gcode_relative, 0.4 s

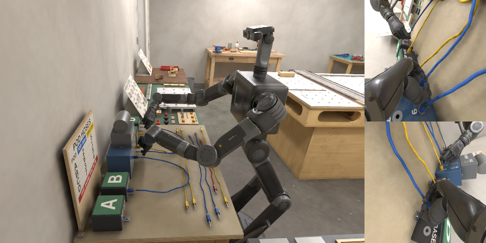R 568 -356 33, 51 3 -86, -5 100 1, 3, tips 18 34 106, 18 58 107, 7 45 62, -10 43 56, -22 42 51. L 567 -49 34, 42 -3 -91, 5 100 -1, 3, tips 18 -34 106, 18 -58 107, 6 -46 62, -10 -44 56, -22 -42 51. Base. Camera 483 1093 784, -10 -90 -43, -99 9 5

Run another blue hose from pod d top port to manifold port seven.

T1 G91 G1 X8.1 Y0.3 Z0.4 A0.0 B0.0 C0.0 S0.0
T2 G91 G1 X8.0 Y-0.5 Z-0.7 A0.0 B0.0 C0.0 S0.0
